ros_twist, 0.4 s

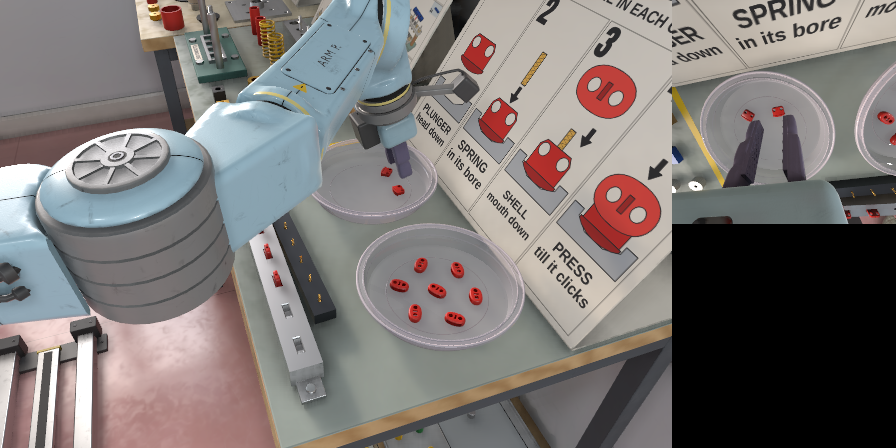R 744 149 53, 27 1 -96, 3 -100 0, 24. Base. Camera 499 -358 445, 22 72 -66, 95 -31 -2

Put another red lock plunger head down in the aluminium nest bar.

twist: {linear: {x: 0.010, y: 0.006, z: -0.015}, angular: {x: 0.00, y: 0.18, z: 0.00}}
gripper: {position: 0.024}
cmd_vel: {linear: {x: 0.000, y: 0.000}, angular: {z: 0.000}}
